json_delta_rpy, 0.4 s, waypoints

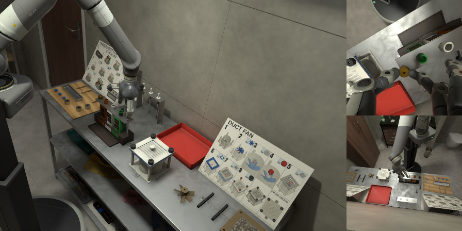R 306 -460 197, 0 2 -100, 93 36 0, 18, tips 0 -22 175, 30 99 175, 0 19 177, -30 98 176. Base. Camera -779 -708 978, 82 2 -57, 11 -99 13

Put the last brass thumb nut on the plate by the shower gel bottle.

{"arm": {"position": {"x": -1.0, "y": -1.1, "z": -6.5}, "rotation": {"roll": -0.3, "pitch": 0.1, "yaw": 0.0}, "grip": 0.02, "thumb": {"thumb_x": 0.0, "thumb_y": 9.3, "thumb_z": -3.2}, "index": {"index_x": 0.0, "index_y": -0.1, "index_z": 0.1}, "middle": {"middle_x": 0.0, "middle_y": -13.6, "middle_z": -5.0}, "ring": {"ring_x": 0.0, "ring_y": -0.1, "ring_z": 0.1}}}
